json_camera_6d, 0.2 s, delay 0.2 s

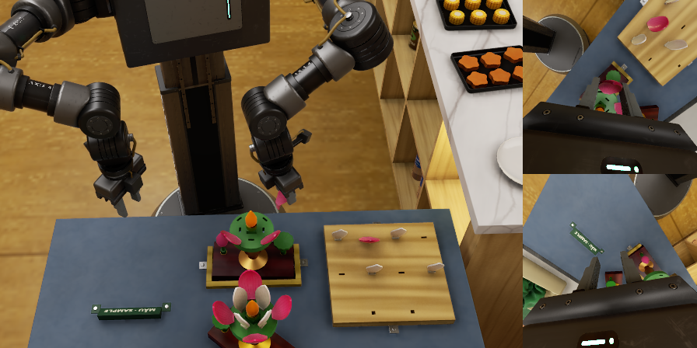R -290 65 1390, 2 63 78, 49 -69 54, 38. L 56 42 1455, 17 52 84, 52 68 -52, 37. Base. Camera 1382, -2 -63 -78
{"right": {"position": [-0.290, 0.065, 1.390], "rotation": [-0.871, -0.369, 0.323, 0.490, -0.688, 0.536], "gripper": 0.038}, "left": {"position": [0.056, 0.042, 1.455], "rotation": [0.839, -0.521, 0.156, 0.518, 0.679, -0.521], "gripper": 0.037}, "base": [0.000, 0.000, 0.000]}

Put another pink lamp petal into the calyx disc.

{"right": {"position": [-0.290, 0.065, 1.390], "rotation": [-0.871, -0.369, 0.323, 0.490, -0.688, 0.536], "gripper": 0.038}, "left": {"position": [0.020, 0.059, 1.480], "rotation": [0.702, -0.669, 0.243, 0.690, 0.554, -0.466], "gripper": 0.032}, "base": [0.000, 0.000, 0.000]}
